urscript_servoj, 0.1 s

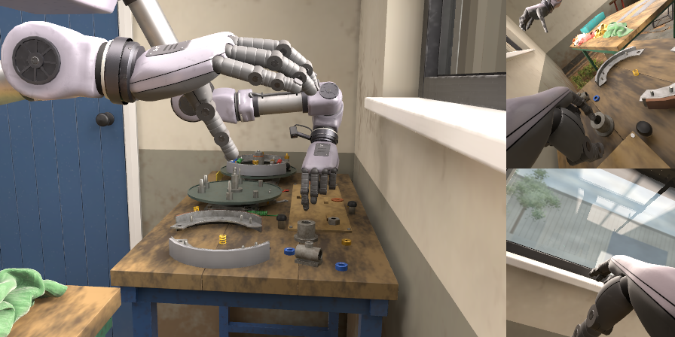R joints -37 8 140 6 -20 19, 381 -254 309, 70 26 -67, 71 -17 68, 96, tips 15 -12 123, 26 105 124, 5 106 125, -16 106 122, -40 102 103. L joints 17 15 78 51 -102 -97, 442 289 73, 0 0 -100, 18 98 0, 24, tips 15 -19 124, 23 -74 126, 5 -43 75, -11 -40 66, -27 -38 60. Torso joints 618. Base. Camera 422 -747 346, -11 98 -19, 99 11 0
servoj([-0.6490, 0.1410, 2.4495, 0.1014, -0.3459, 0.3253]) # right
rq_move(0) # right
set_thumb([0.015, -0.012, 0.123]) # right
set_index([0.026, 0.105, 0.124]) # right
set_middle([0.005, 0.106, 0.125]) # right
set_ring([-0.016, 0.106, 0.122]) # right
set_little([-0.040, 0.102, 0.103]) # right
servoj([0.2953, 0.2630, 1.3618, 0.8946, -1.7871, -1.6984]) # left
rq_move(190) # left
set_thumb([0.015, -0.019, 0.124]) # left
set_index([0.023, -0.074, 0.126]) # left
set_middle([0.005, -0.043, 0.075]) # left
set_ring([-0.011, -0.040, 0.066]) # left
set_little([-0.027, -0.038, 0.060]) # left
set_torso([0.618])
set_base([0.000, 0.000, 0.0000])

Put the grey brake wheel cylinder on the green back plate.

servoj([-0.6500, 0.1496, 2.4477, 0.0937, -0.3426, 0.3396]) # right
servoj([0.2951, 0.2599, 1.3621, 0.8912, -1.7869, -1.6981]) # left
set_little([-0.027, -0.038, 0.059]) # left
set_base([0.000, -0.046, 0.0018])
